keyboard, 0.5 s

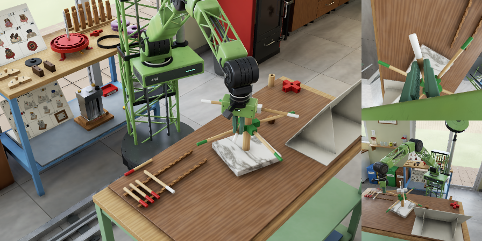R 164 919 1204, 0 100 1, -94 0 34, 11. Base. Camera 1972, -2 58 81, 100 4 0

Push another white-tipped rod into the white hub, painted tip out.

> d4 w9 x11
